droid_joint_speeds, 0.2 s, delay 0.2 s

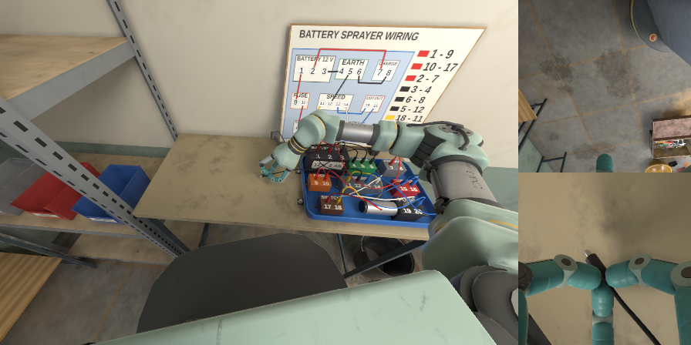R joints 79 47 -90 106 -102 66 -48, 488 -114 35, 5 52 -85, -9 -85 -52, 5, tips 0 -12 131, 9 4 133, -8 3 133. L joints 167 79 -116 129 -121 165 -107, 220 384 326, 0 0 -100, 0 -100 0, 142, tips 0 82 147, 71 -41 147, -71 -41 147. Torso joints 350. Base. Head -10 50. Camera 100 -12 530, 63 -11 -77, -17 -99 0

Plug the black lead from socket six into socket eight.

[0.00, 0.00, 0.00, 0.00, 0.00, 0.00, 0.00, 1.00, 0.000, 0.000, 0.000, 0.000, 0.000, 0.000, 0.000, 0.000, 0.000, 0.00, 0.00, 0.00, 0.00, 0.00, 0.00, 0.00, 0.00, 0.000, 0.000, 0.000, 0.000, 0.000, 0.000, 0.000, 0.000, 0.000, 0.000, 0.000, 0.000, 0.00, 0.00, 0.00]
